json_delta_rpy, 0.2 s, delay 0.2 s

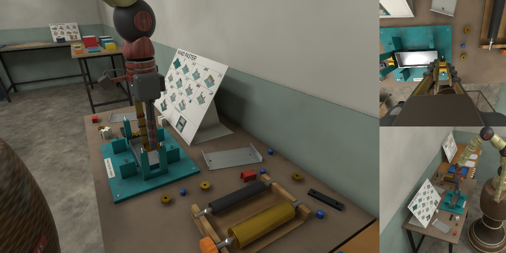R 407 225 136, 0 -1 -100, 39 -92 1, 20. Base. Camera 484 -253 433, 5 87 -49, 100 -7 -3

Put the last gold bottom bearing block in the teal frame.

{"arm": {"position": {"x": 0.4, "y": -0.3, "z": -14.9}, "rotation": {"roll": 0.4, "pitch": 0.2, "yaw": 0.0}, "grip": 0.08}}
